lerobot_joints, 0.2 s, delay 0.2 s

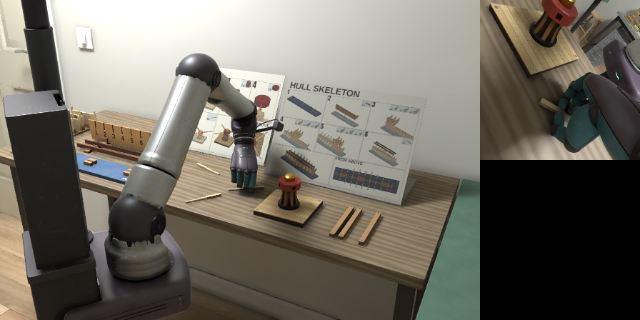R joints -36 45 8 76 -19 95 161, 444 249 796, 0 0 -100, -41 -91 0, 0, tips 18 35 106, 19 55 107, 6 44 72, -10 40 63, -21 39 57. Torso joints 517. Base. Camera -116 -873 1439, 39 83 -40, 90 -43 -1
{"j1.pos": -35.9, "j2.pos": 44.7, "j3.pos": 7.7, "j4.pos": 75.8, "j5.pos": -18.8, "j6.pos": 94.7, "j7.pos": 161.4, "grip.pos": 0, "thumb_x.pos": 17.6, "thumb_y.pos": 35.3, "thumb_z.pos": 105.5, "index_x.pos": 19.1, "index_y.pos": 54.9, "index_z.pos": 107.2, "middle_x.pos": 6.5, "middle_y.pos": 43.7, "middle_z.pos": 71.8, "ring_x.pos": -9.6, "ring_y.pos": 40.5, "ring_z.pos": 63.3, "little_x.pos": -20.9, "little_y.pos": 38.9, "little_z.pos": 57.2, "t1.pos": 516.6, "forward.pos": 0.0, "left.pos": 0.0, "turn_left.pos": 0.0}

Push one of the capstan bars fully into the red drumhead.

{"j1.pos": -34.7, "j2.pos": 37.4, "j3.pos": 7.2, "j4.pos": 81.5, "j5.pos": -21.1, "j6.pos": 96.1, "j7.pos": 156.6, "grip.pos": 0, "thumb_x.pos": 18.1, "thumb_y.pos": 38.6, "thumb_z.pos": 104.1, "index_x.pos": 19.6, "index_y.pos": 52.6, "index_z.pos": 106.0, "middle_x.pos": 6.5, "middle_y.pos": 43.7, "middle_z.pos": 67.0, "ring_x.pos": -9.6, "ring_y.pos": 40.4, "ring_z.pos": 58.5, "little_x.pos": -20.1, "little_y.pos": 40.0, "little_z.pos": 53.5, "t1.pos": 516.7, "forward.pos": 0.2, "left.pos": -0.1, "turn_left.pos": 0.0}
